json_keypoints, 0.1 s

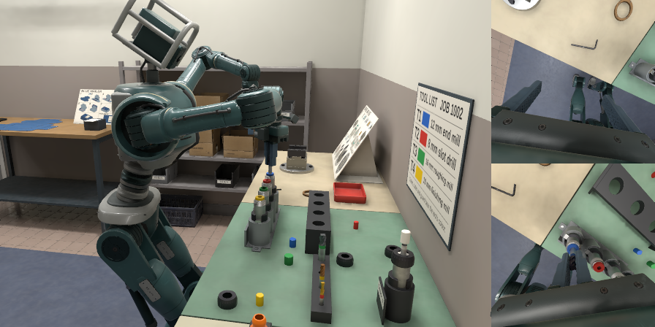R 397 -38 175, 0 0 -100, 62 -79 0, 11. L 341 239 231, 0 0 -100, 0 -100 0, 110. Base. Camera 286 -1251 512, 2 96 -27, 100 -3 0
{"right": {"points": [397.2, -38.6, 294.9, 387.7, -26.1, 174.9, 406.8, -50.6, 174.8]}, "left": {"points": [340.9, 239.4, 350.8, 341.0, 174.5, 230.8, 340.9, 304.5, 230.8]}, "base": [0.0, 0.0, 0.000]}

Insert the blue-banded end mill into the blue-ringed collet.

{"right": {"points": [397.2, -38.7, 289.0, 391.1, -30.5, 169.0, 403.4, -46.3, 169.0]}, "base": [-0.2, -0.1, 0.000]}
